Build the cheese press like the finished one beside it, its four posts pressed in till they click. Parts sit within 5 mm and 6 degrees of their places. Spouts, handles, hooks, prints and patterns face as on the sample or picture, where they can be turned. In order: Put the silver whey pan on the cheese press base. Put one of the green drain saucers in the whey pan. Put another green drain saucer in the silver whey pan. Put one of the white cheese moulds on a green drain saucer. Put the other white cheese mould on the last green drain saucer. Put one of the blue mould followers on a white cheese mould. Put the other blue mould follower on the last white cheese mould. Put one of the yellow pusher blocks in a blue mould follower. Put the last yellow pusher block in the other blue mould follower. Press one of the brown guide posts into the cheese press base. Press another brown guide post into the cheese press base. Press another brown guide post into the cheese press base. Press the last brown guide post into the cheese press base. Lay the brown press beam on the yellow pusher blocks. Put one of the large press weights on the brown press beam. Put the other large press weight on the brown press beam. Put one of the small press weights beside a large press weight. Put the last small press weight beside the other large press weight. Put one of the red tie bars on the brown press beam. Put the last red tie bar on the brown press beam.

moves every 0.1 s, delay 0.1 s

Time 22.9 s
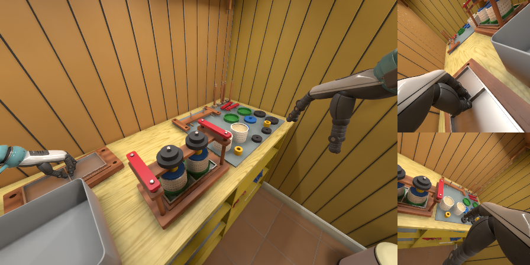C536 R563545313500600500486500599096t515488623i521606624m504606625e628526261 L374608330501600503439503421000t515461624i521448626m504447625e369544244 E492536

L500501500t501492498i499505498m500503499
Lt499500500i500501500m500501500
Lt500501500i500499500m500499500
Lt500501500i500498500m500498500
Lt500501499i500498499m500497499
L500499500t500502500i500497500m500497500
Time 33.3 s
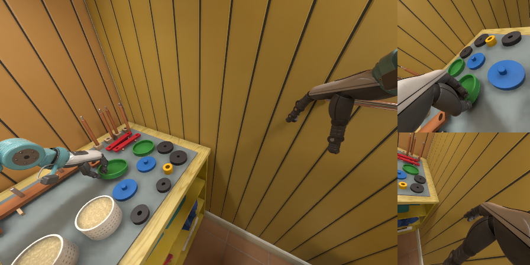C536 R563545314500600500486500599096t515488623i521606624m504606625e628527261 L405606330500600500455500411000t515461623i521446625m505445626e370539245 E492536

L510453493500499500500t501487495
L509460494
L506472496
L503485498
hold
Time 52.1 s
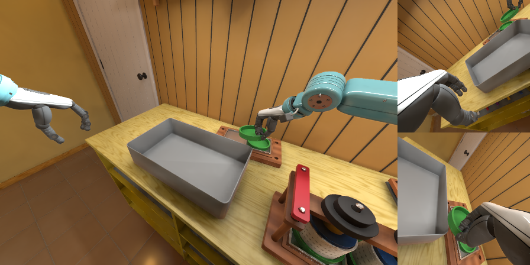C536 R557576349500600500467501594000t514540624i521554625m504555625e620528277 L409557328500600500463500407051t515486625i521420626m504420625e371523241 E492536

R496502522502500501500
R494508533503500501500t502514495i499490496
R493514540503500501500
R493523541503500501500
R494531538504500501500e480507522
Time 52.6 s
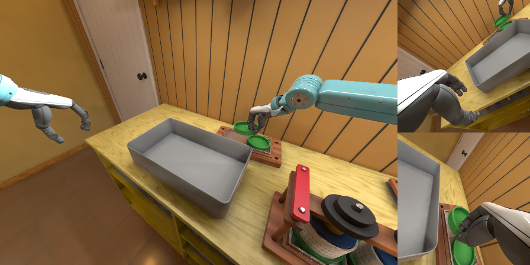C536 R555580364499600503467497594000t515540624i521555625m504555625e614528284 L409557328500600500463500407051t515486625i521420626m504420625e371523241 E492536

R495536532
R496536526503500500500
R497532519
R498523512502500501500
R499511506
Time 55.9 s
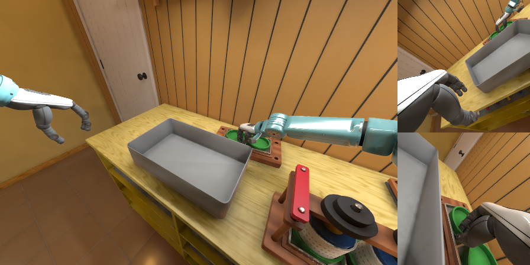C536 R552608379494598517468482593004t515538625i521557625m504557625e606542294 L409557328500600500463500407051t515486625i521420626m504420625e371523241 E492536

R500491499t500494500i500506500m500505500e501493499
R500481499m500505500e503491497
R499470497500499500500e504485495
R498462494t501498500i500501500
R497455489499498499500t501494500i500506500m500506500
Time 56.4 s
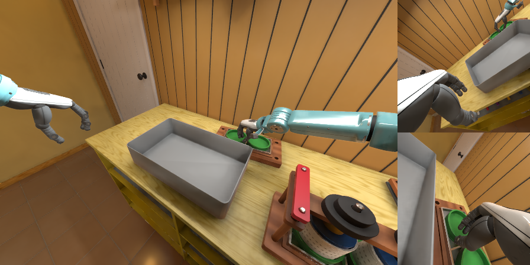C536 R552600378494598517467482593016t514532625i521563625m504563625e607537293 L409557328500600500463500407051t515486625i521420626m504420625e371523241 E492536

R497451486498498499500t500488500i500511500m500511500
R497449485498498499500t500484500i500515500m500515500
R497450485498498499500t500485500i500514500m500514500e503478490
R496451485498497499500
R496451483497497499500
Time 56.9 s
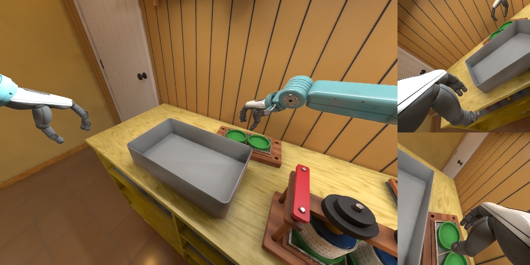C536 R551574371495599514464485592048t515516625i521578626m504578625e611527287 L409557328500600500463500407051t515486625i521420626m504420625e371523241 E492536

R496453479497497499500
R494456474497496499500
R493463466496494498500e503485489
R492470460495493498500e504485487
R491480456494493498500
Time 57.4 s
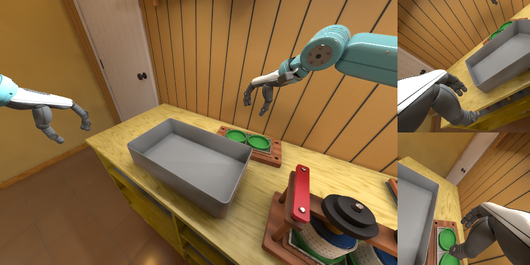C536 R548551358497600509457490590056t515511625i521582625m504582625e612519282 L409557328500600500463500407051t515486625i521420626m504420625e371523241 E492536

R491488456494493498500
R492495464495494498500
R495499475496496498500
R497501488
hold
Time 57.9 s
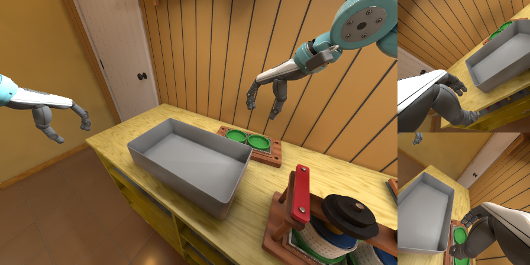C536 R544544338500600501447500585056t515511625i521582625m504582625e615516277 L409557328500600500463500407051t515486625i521420626m504420625e371523241 E492536

R500500500
R500500500
B500500499
B498498492
B495495480
B491493466
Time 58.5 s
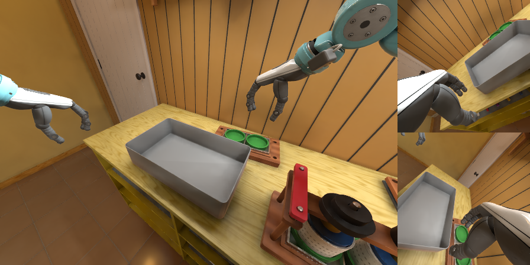C536 R544545336501600500446501584056t515511625i521582625m504582625e615516278 L409557328500600500463500407051t515486625i521420626m504420625e371523240 E492536

B488490453
B485488442
B483486434
B482486430
B482486428
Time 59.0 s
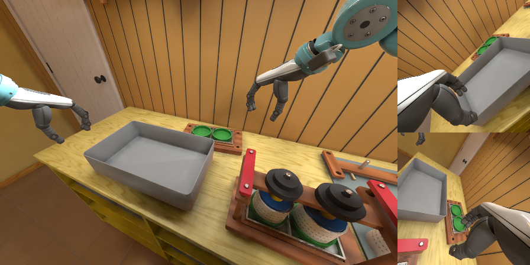C536 R544545337500600500446500584056t515511625i521582625m504582625e612516281 L409557328500600500463500407051t515486625i521420626m504420625e369523238 E492536

B482486430
B484486435
B486488442
B488490452
B491493464
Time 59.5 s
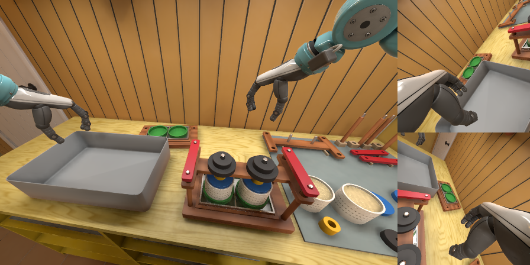C536 R544545337500600500446500584056t515511625i521582625m504582625e613516280 L409557328500600500463500407051t515486625i521420626m504420625e369523239 E492536

B495496478
B498498491
B499497491
B498494480
B496489464
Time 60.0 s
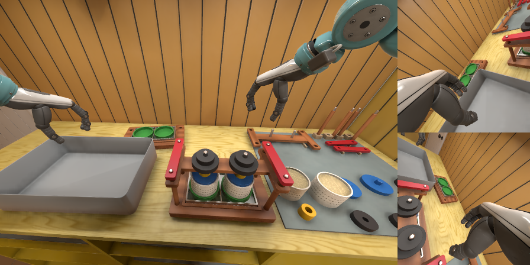C536 R544545337501600500446501584056t515511625i521582625m504582625e615516278 L409557328500600500463500407051t515486625i521420626m504420625e371523240 E492536

B495484451
B494481441
B493480434
B492479429
B492478428
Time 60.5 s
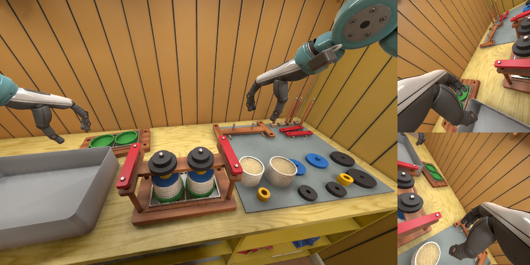C536 R544545337500600500446500584056t515511625i521582625m504582625e612516280 L409557328500600500463500407051t515486625i521420626m504420625e369523238 E492536

B492478430
B492480435
B493483443
B495486453
B497490465
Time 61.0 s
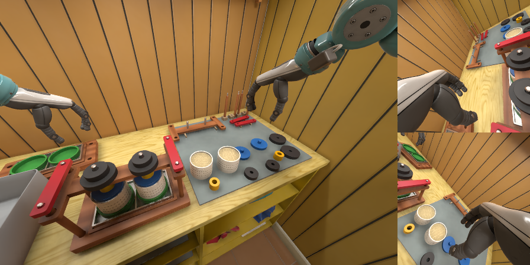C536 R544545337500600500446500584056t515511625i521582625m504582625e613516279 L409557328500600500463500407051t515486625i521420626m504420625e369523239 E492536

B498494480
B500498491
B501497490
B502493478
B503488463
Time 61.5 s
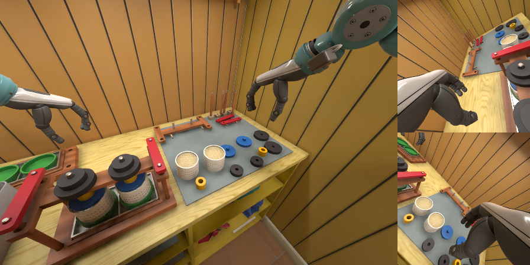C536 R544544337501600500446501584056t515511625i521582625m504582625e615516278 L409557328500600500463500407051t515486625i521420626m504420625e371523240 E492536

B503484450
B504481440
B504478434
B504477430
B504477428
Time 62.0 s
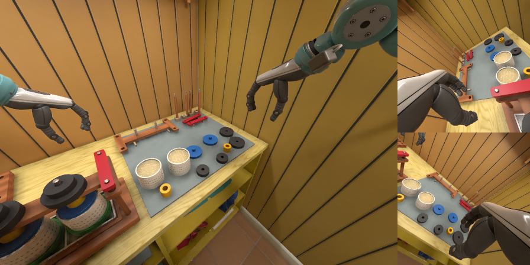C536 R544545337500600500446500584056t515511625i521582625m504582625e612516279 L409557328500600500463500407051t515486625i521420626m504420625e369523237 E492536

B504478430
B504480436
B504482444
B503486455
B502490467
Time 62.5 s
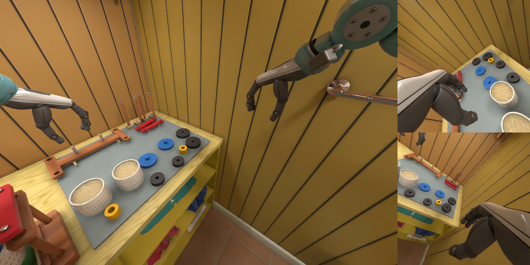C536 R544545337500600500446500584056t515511625i521582625m504582625e613516278 L409557328500600500463500407051t515486625i521420626m504420625e370523239 E492536

B501494481
hold
hold
hold
hold
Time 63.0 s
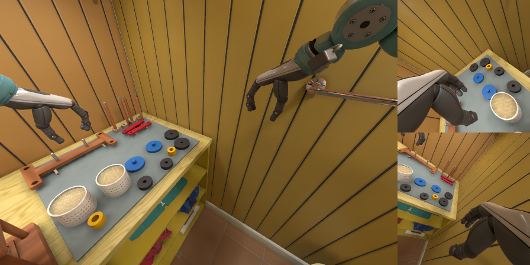C536 R544545337500600500446500584056t515511625i521582625m504582625e615516277 L409557328500600500463500407051t515486625i521420626m504420625e371523241 E492536

hold
hold
hold
L505512499500498500500t500503500i500497500m500496500
L510525497500497500500t500509500i500491500m500491500
L515539496500495500500t500514500i500486500m500486500
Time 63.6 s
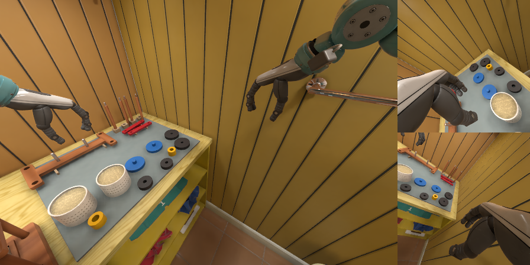C536 R544545337500600500446500584056t515511625i521582625m504582625e615516277 L410559328500600500464500407053t515487625i521419626m504419625e371524241 E492536

L518547495500494500500t500517500i500484500m500484500
L520551494500493500500t501517499i500487500m500483500e499509504
L520549495500493500500t501512498i500490498m500488500e501507508
L517539496500495500500i500494498e502507510
L512528497500496499500e501506507
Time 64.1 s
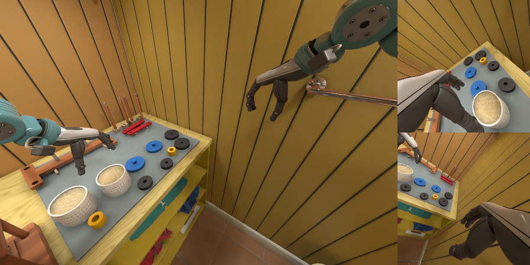C536 R544545337500600500446500584056t515511625i521582625m504582625e615516277 L419583325500600500474500403096t515510624i522398625m504396626e370529243 E492536

L505515498
hold
L500500500
hold
hold
hold
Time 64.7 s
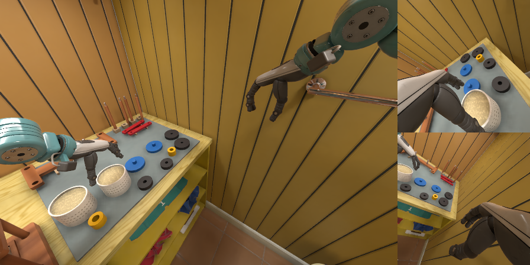C536 R544545337500600500446500584056t515511625i521582625m504582625e615516277 L422591325500600500478500403096t515513623i521397625m504394626e371531245 E492536

hold
hold
L499500500
hold
L499500500
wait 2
L500510500500500501500
L500519500
L500523500
